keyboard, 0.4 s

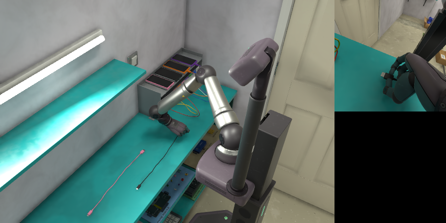R 100 1337 1418, 21 90 38, 88 0 -47, 4, tips 19 33 106, 19 59 108, 6 45 63, -10 43 56, -22 42 51. Base. Camera 2165, 1 64 77, 100 -1 0

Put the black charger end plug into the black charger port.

> d5 r63 w17 i1 q14 x4
